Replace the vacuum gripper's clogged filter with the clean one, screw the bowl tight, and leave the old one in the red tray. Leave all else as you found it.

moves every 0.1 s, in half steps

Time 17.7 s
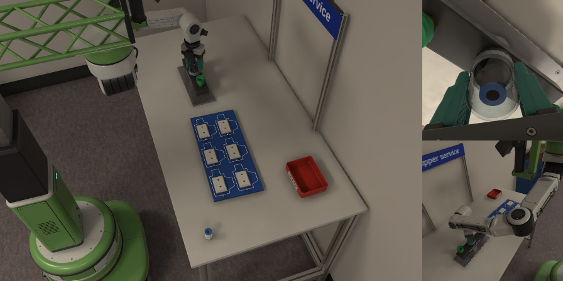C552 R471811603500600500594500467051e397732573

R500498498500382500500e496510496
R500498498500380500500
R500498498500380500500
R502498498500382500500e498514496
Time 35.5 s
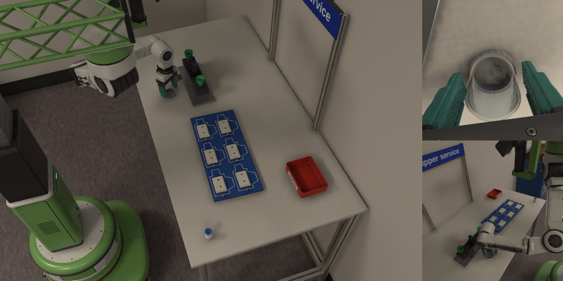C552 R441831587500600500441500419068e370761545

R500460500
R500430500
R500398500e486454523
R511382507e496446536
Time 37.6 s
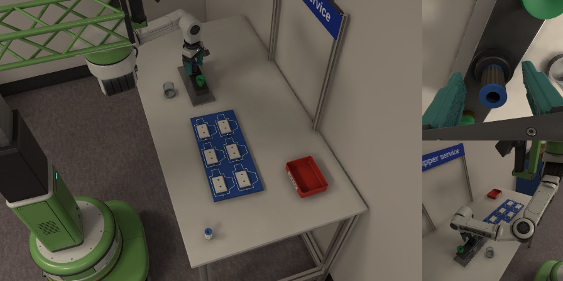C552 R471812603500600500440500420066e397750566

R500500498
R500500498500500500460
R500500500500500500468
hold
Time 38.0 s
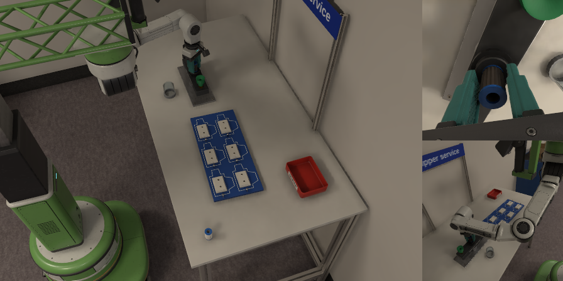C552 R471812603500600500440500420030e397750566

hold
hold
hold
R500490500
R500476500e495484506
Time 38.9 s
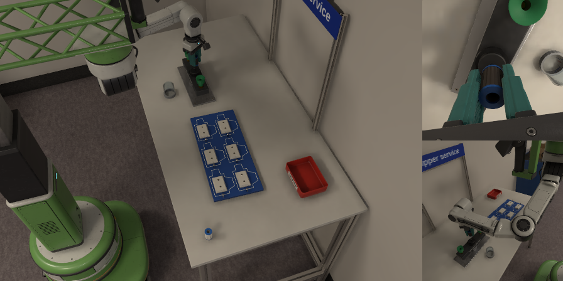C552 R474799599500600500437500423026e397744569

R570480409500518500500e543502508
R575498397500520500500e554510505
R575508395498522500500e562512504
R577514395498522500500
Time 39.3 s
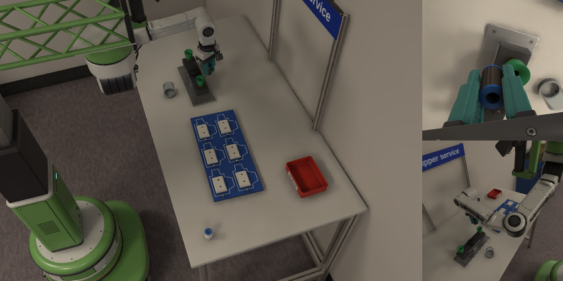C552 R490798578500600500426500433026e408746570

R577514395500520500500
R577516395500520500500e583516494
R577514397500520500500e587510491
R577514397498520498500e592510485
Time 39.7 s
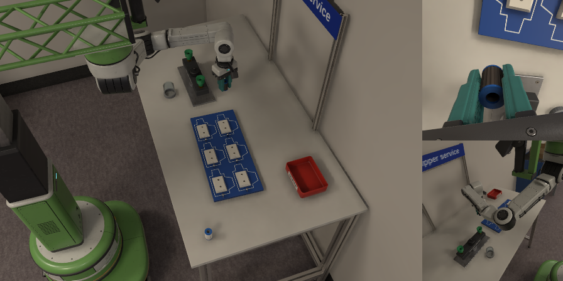C552 R507801557500600500417500445026e426749570

R577514395498520498500e595510479
R577516395500520500500e599510472
R577514395500520500500e602508464
R577514397500520498500e601504460
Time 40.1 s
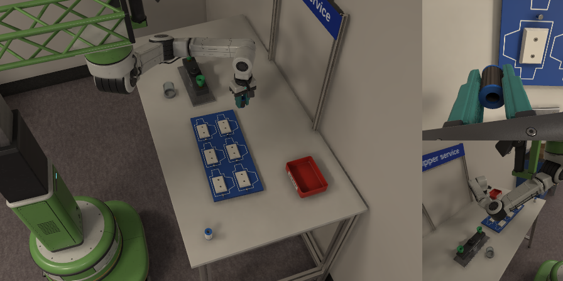C552 R524804534499600500409499458026e447751564

R577516397500520498500e599502454
R577516395500520498500e600500444
R577514395500522498500e597498437
R577514397500522498500e594496429
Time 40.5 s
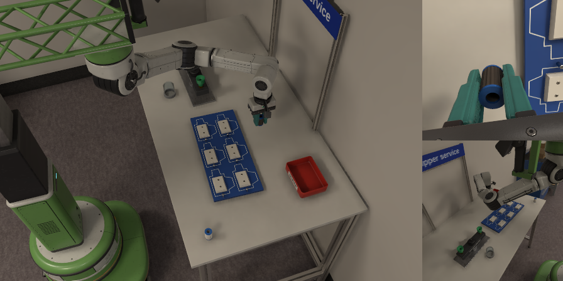C552 R541808512500600500404500472026e469751553

R577514397500520498500e590492423
R577514397500520498500e587490414
R579514397500520498500e584486408
R579514397498520498500e578482399
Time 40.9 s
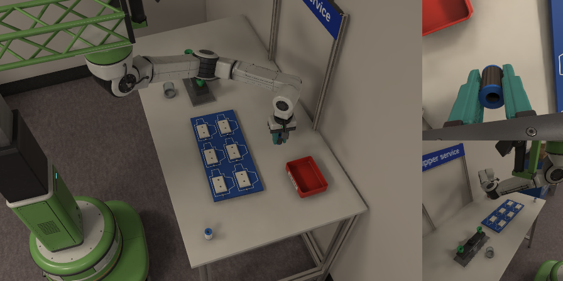C552 R558811491500600500401500487026e488748535

R577514397498520498500
R574512399500520498500
R565512414500518498500
R549508437500512498500
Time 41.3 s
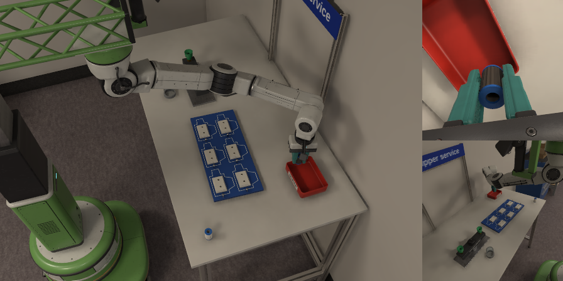C552 R573814470499600500400499501026e502744510

R530504465500508498500
hold
hold
R500500502
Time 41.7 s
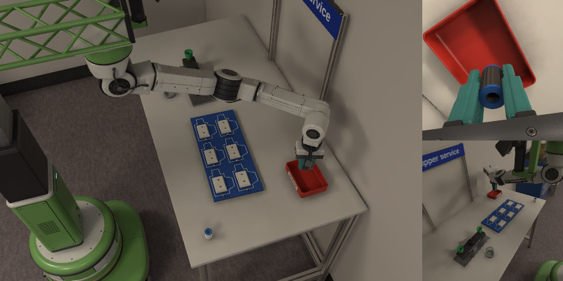C552 R577815465500600500400500504026e505743503

R500500500
hold
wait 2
R502498500
hold
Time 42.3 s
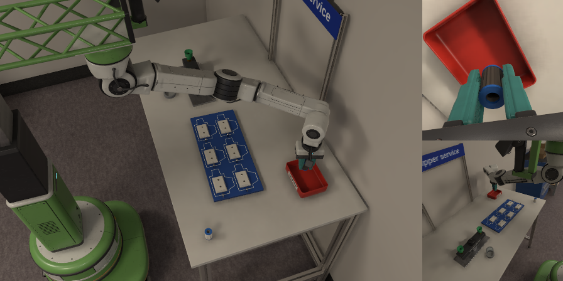C552 R577815465500600500400500504026e505743503

R500498500
hold
hold
R502516502
R506536503
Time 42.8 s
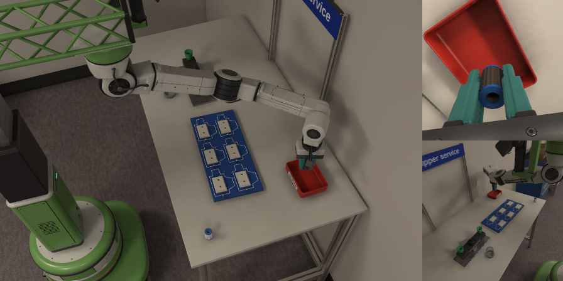C552 R578816466500600500400500504026e505743503

R506550501
R504552500
R500552500
R500548500
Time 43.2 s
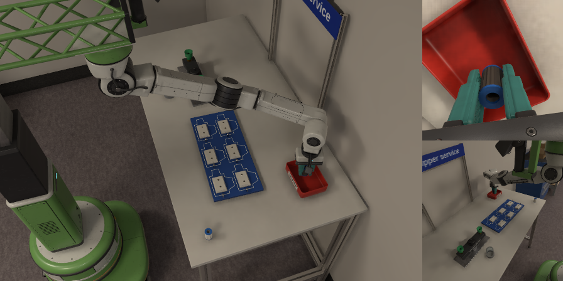C552 R578827466500600500400500504026e504746496

R500536500
R500524500
R500512500
hold
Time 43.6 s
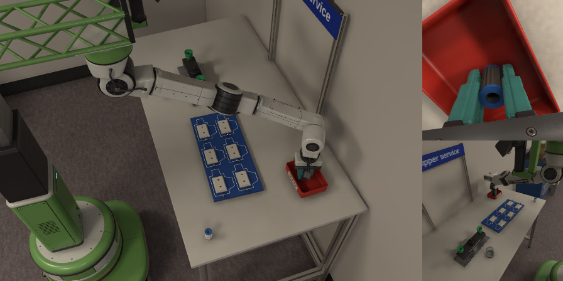C552 R578833466500600500400500504026e504748492

hold
hold
R500500500500500500526
hold
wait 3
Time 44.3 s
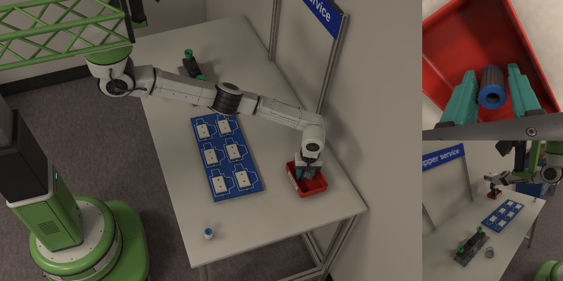C552 R578833466500600500400500504042e504748492

hold
hold
hold
R498494500
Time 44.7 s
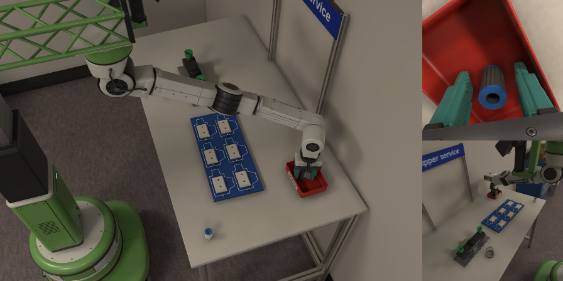C552 R578833466500600500400500504052e504748492

R500476500
R500456500
R494438497500502500500e504480545
R483432490500506500500
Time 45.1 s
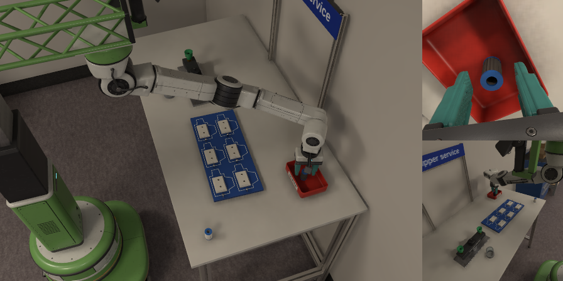C552 R578823465501600500400501506052e504746498

R454448473500518502500
R424470454500528502500
R403490442500536502500e479524546
R396498437500540500500e480524534
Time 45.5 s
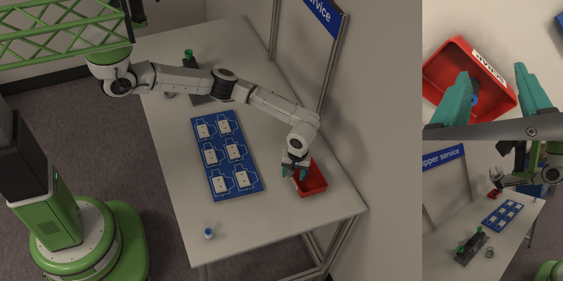C552 R562817455501600500404501527052e501748509

R392504435500542502500e482524522
R392504433500542502500e485522511
R394504433500542502500e490518501
R394504433500540502500e495514493
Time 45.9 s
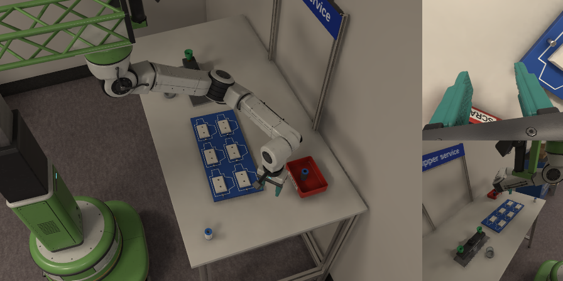C552 R540818441501600500416501555052e498752512

R392504433500540502500
R392502433500542502500
R392502435500542502500e501512470
R394504435500540500500e506508462
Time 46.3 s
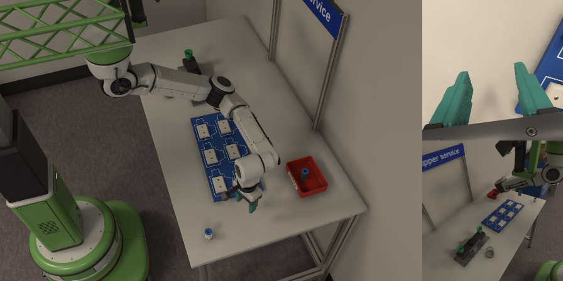C552 R517819427500600500436500577052e498755508

R394504435500540500500e507508454
R396502435500540502500e505510446
R398502437500540502500e504510440
R403502442500538500500e502508438
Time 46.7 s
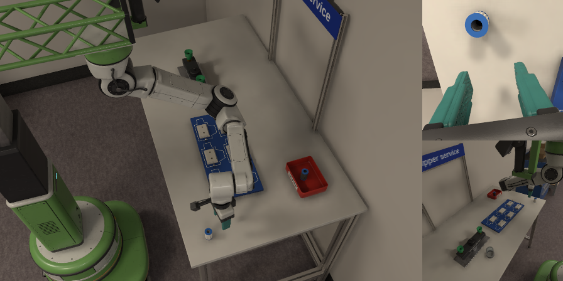C552 R495819413500600500462500592052e499757497

R424502454500528500500e501506448
R451500469500518500500
R475500485500510502500
hold
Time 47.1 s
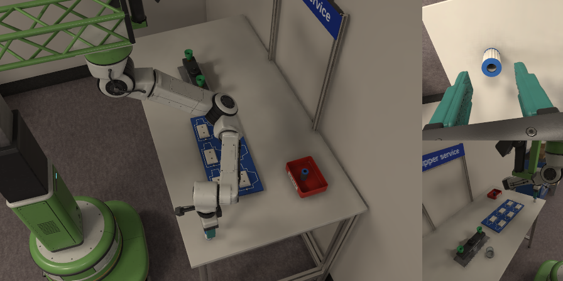C552 R486820407500600500473500596052e499758488

hold
hold
hold
R498520498
R498542498
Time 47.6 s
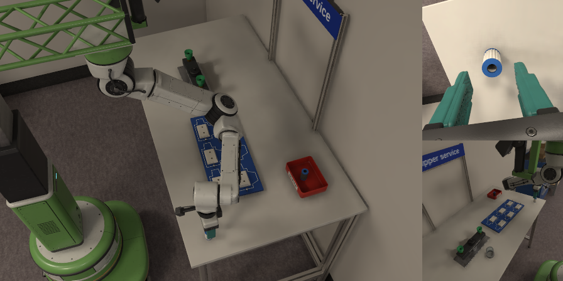C552 R486821407500600500473500596052e499759488

R496554498
R500554500e488518499
R500542500
R500528500
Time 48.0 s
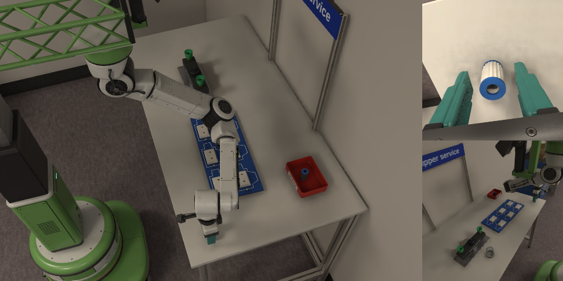C552 R486832407500600500473500596052e496763488

R500514500
hold
hold
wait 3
R498500498
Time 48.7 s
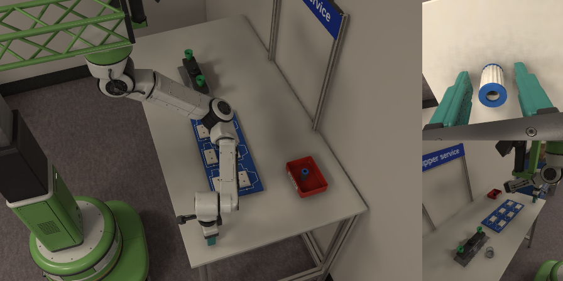C552 R486834407500600500473500596052e496764488

hold
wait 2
R498498500500500500469
hold
hold
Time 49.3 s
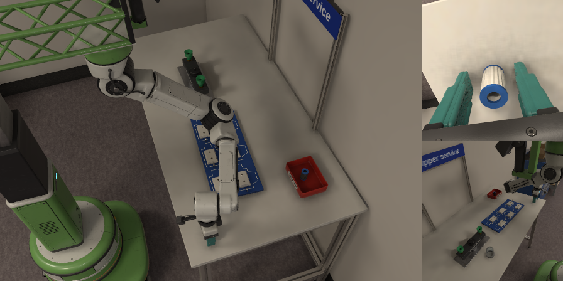C552 R486834406500600500473500596052e496764488

hold
hold
hold
hold
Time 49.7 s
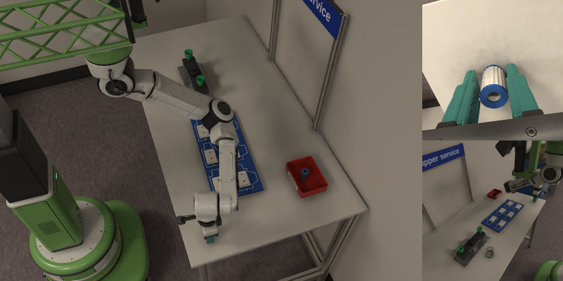C552 R486834406500600500473500596030e496764488

hold
hold
hold
R500488500
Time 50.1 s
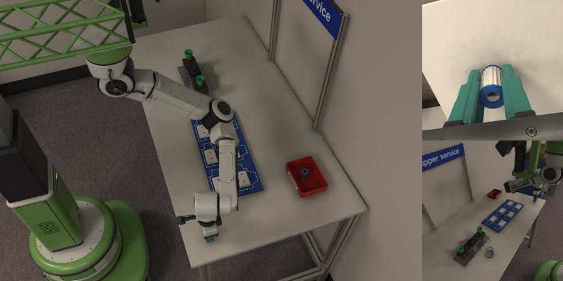C552 R486834406500600500473500596025e496764488

R500464502
R501440514500490498500
R502422536500478498500e514474538
R503428569500468500500e507478569
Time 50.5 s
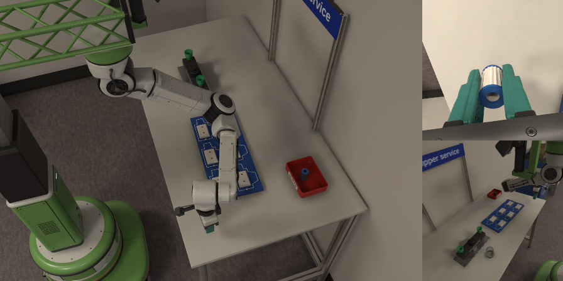C552 R486820412501600500463501593025e498760492

R504450601500464502500e490492603
R504472621500460502500e471500624
R503480629502460500500e459500631
R501484631502460500500e447496629
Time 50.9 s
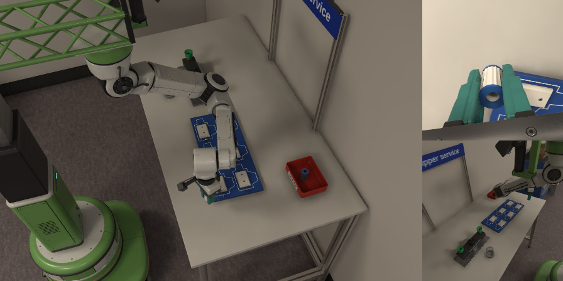C552 R486814437501600499438501579025e492759516

R501486631502460502500e437490630
R501486631502458502500e425484627
R499484629502458500500e413480622
R497484628500460500500e400474617
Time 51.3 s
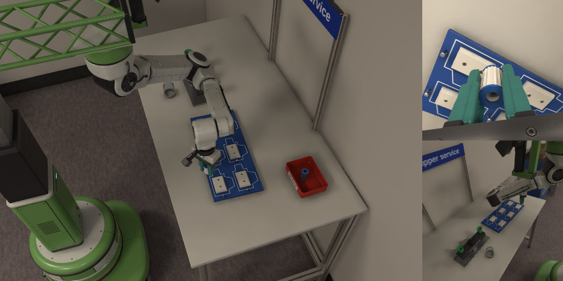C552 R486811464501600500418501557025e476756543

R497484630500460502500e390466610
R497484630502460502500e386462597
R497486628502460500500e379460584
R495486628500460500500e370460571
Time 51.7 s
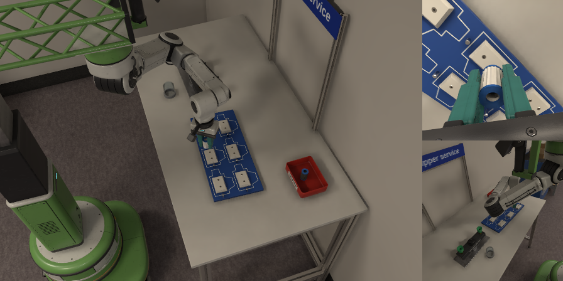C552 R485807492500600500405500530025e451748564

R493484628500460500500e370460557
R493484628500460500500e375458542
R493484628500460500500
R493484628502460500500
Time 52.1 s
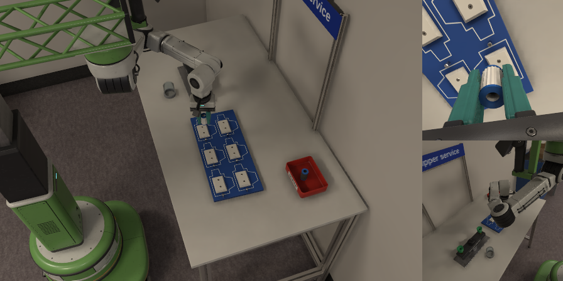C552 R482804519500600499400500501025e423740573

R491484628502460500500
R489484628500460500500e411470503
R487484627500460500500e424472498
R487484627500460500500e436476496
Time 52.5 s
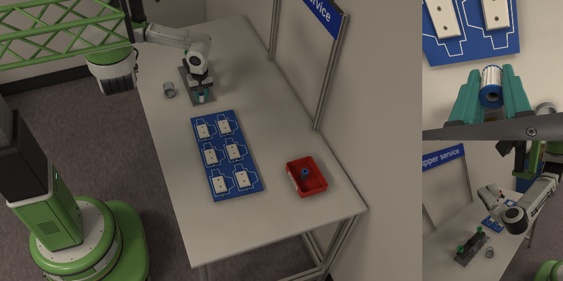C552 R480801547500600499404500471025e403734574

R485484627502460500500e448480495
R485484627502460500500e456482496
R485486627500460500500e470488495
R483488629500460500500e478490496
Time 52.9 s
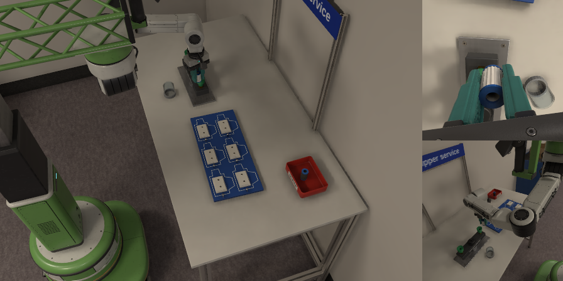C552 R476798574500600499417500444025e394730573

R481492627502460500500e488490499
R480502621502462500500e496498500
R483518611502464500500e508508501
R488534583502470500500e514512501
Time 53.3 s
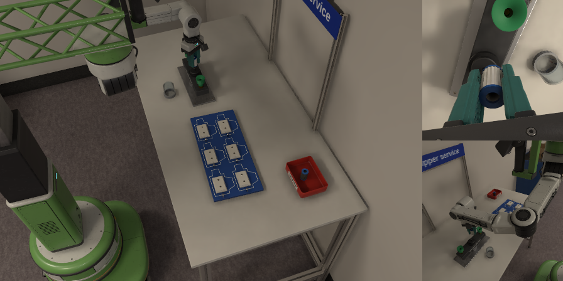C552 R471800599500600499435499424025e393730572

R493544546502482500500
R498538516
hold
R500504500500500500500
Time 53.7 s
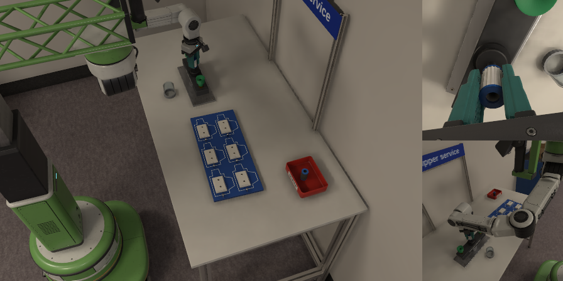C552 R471806602500600500439500420025e395733572

hold
hold
R502504498
R504510498
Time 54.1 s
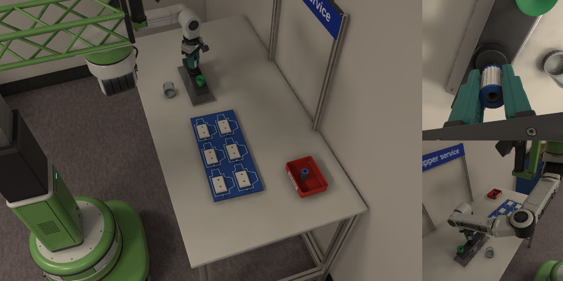C552 R471806602500600500440500420025e395734572

R502514498
R500516500
R500518500
R502518498
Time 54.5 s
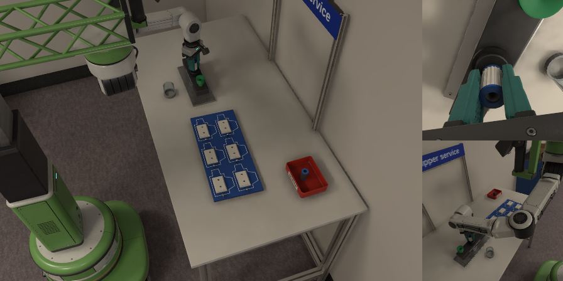C552 R471810602500600499440500420025e396736572

R502514498
R500510500
R498506500
hold
hold
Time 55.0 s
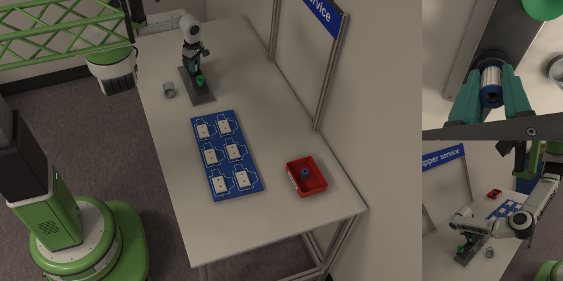C552 R471812602500600500440500420025e396737571

R500502500500500500540
R500502500500500500540
R500502500500500500540
R500502500500500500540
R500500500500500500538
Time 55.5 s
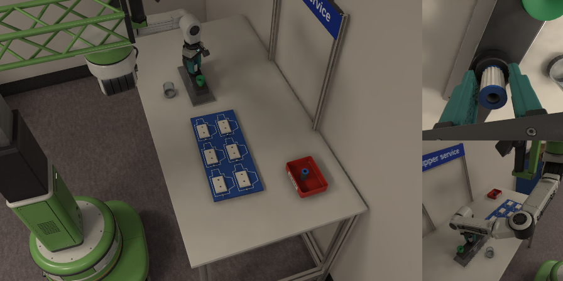C552 R471812602500600500440500420043e396737571

hold
hold
hold
hold
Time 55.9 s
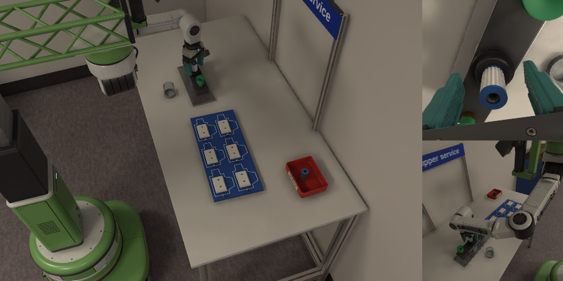C552 R471812603500600500440500420072e396737571

hold
R498488498
R498470498
R496450500e493468507
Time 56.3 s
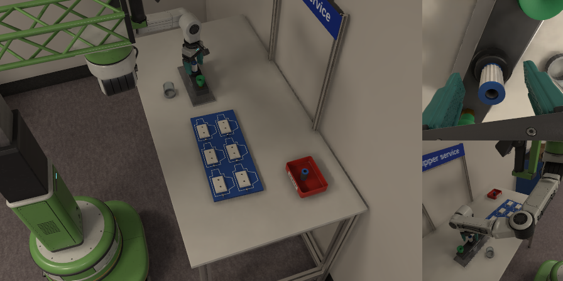C552 R471809602500600500440500420072e396736571

R492436497
R471444485
R441466470
R418496458500498500500e415498469
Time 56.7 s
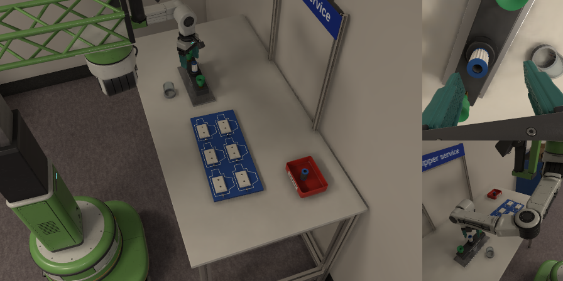C552 R465799599500600500440500420072e388730570

R408524453e408508459
R412548455e418522454
R421566462e432532453
R441566470
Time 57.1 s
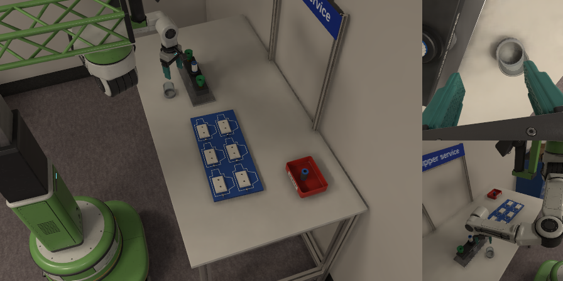C552 R447808590500600500440501420072e370734561

R460550478
R477530486
hold
R498502500
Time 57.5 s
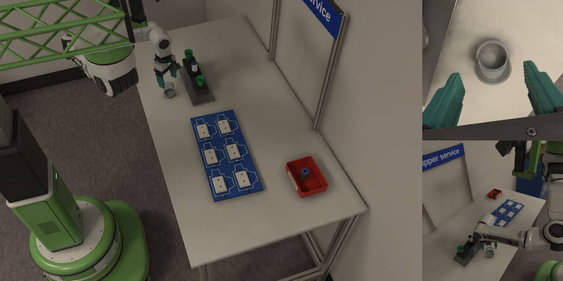C552 R441815586500600500440500420072e366738556

hold
hold
R500522500
R498546500
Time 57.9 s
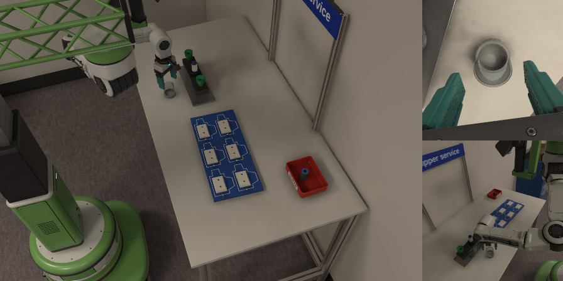C552 R441818586500600500440500420072e366739556

R500560498
R500558500e512526497
R500548498
R500530500
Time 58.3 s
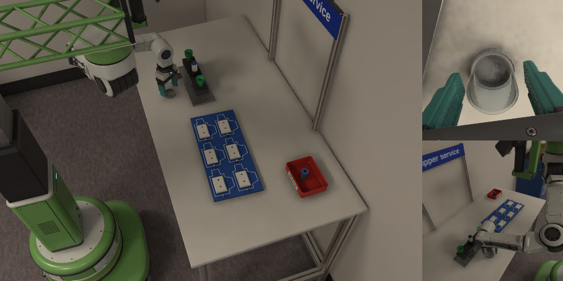C552 R441830586500600500440500420072e368745555

R500514500
hold
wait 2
R498500500500500500470
hold
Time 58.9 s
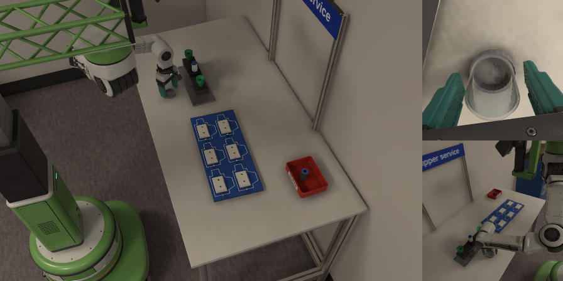C552 R441831586500600500440500420072e369746555

hold
hold
hold
hold
